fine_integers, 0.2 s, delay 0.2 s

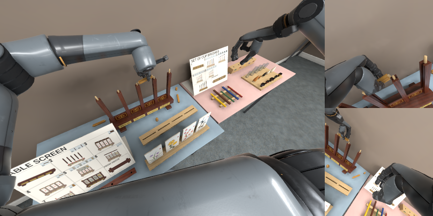R 490 -439 453, 0 0 -100, 94 35 0, 20, tips 17 29 124, 25 65 125, 6 65 125, -13 40 67. L 623 -32 319, 14 -14 -98, -93 -36 -8, 10, tips 16 -33 124, 24 -58 126, 6 -59 124, -14 -43 56. Base. Head -12 55. Camera 121 -15 721, 56 -12 -82, -21 -98 0
49036,-43862,45345,17963,25768,-74,1979,1659,2870,12385,2515,6499,12454,560,6498,12450,-1311,4033,6692,62261,-3214,31889,25464,-17587,3030,963,1608,-3278,12375,2449,-5837,12550,560,-5944,12438,-1358,-4304,5629,0,0,0,-2082,9603

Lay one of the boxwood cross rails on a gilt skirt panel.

49020,-43909,45325,17944,25778,-60,2000,1680,2803,12406,2546,6498,12453,560,6575,12458,-1320,4027,6664,62154,-2964,30998,25463,-17582,3031,0,2243,-6785,10766,2252,-3770,11668,560,-4408,11601,-1350,-4313,5631,1,0,0,-2087,9602
